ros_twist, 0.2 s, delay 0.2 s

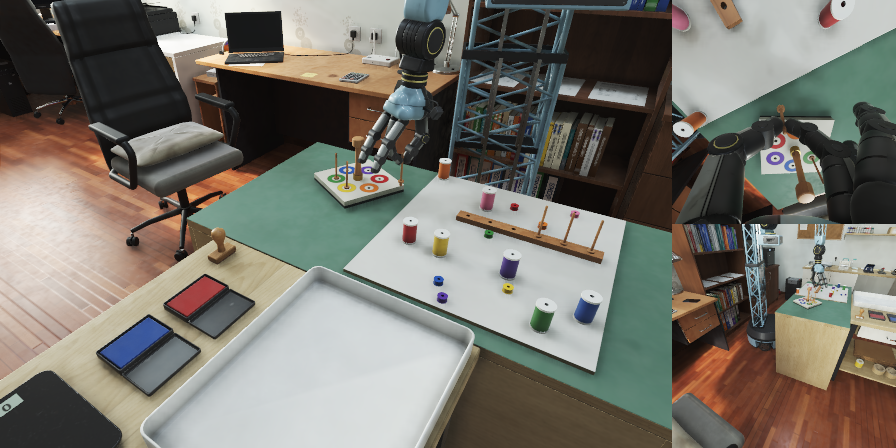R 545 -275 922, 6 -6 -100, 67 -73 8, 0, tips 0 -13 175, 30 98 175, 0 10 177, -30 99 175. Base. Camera 1555 -166 1390, -80 -23 -56, -26 96 -2

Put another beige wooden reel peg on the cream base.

twist: {linear: {x: -0.046, y: -0.136, z: -0.040}, angular: {x: 0.00, y: 0.00, z: 0.00}}
gripper: {position: 0.000}
thumb: {thumb_x: 0.000, thumb_y: 0.000, thumb_z: 0.000}
index: {index_x: 0.000, index_y: 0.000, index_z: 0.000}
middle: {middle_x: 0.000, middle_y: 0.000, middle_z: 0.000}
ring: {ring_x: 0.000, ring_y: 0.000, ring_z: 0.000}
cmd_vel: {linear: {x: 0.000, y: 0.000}, angular: {z: 0.00}}
